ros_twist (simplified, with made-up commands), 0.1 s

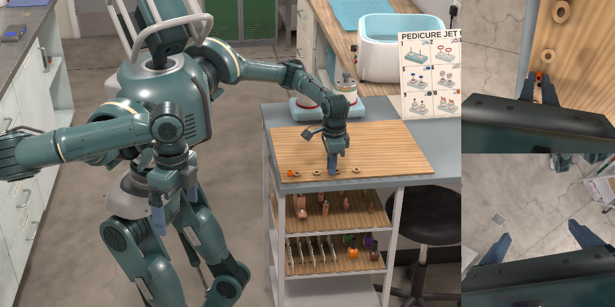R 299 -376 291, 0 0 -100, 0 100 0, 110. L 408 279 31, 0 0 -100, -51 86 0, 13. Base. Camera 873 -1181 1040, -41 74 -53, 89 46 -4

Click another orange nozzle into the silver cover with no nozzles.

right_twist: {linear: {x: 0.000, y: 0.000, z: 0.000}, angular: {x: 0.00, y: 0.00, z: 0.00}}
right_gripper: {position: 0.110}
left_twist: {linear: {x: 0.000, y: 0.001, z: 0.096}, angular: {x: 0.00, y: 0.00, z: 0.00}}
left_gripper: {position: 0.000}
cmd_vel: {linear: {x: 0.000, y: 0.000}, angular: {z: 0.00}}
